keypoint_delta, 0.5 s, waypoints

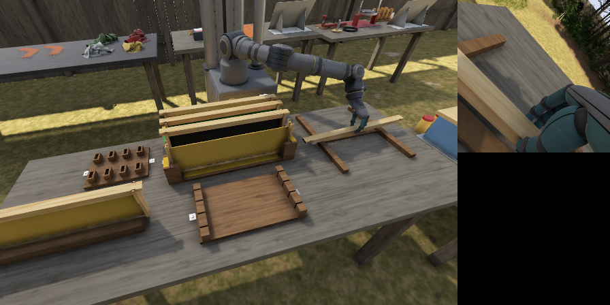R 523 549 721, 0 100 0, 24 0 -97, 22, tips 10 26 106, 18 61 107, 2 61 110. Base. Camera 613, -2 69 72, 100 3 0

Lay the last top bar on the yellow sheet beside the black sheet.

R460378489503500484496499513t501512497i501495499m501493498 B500500500
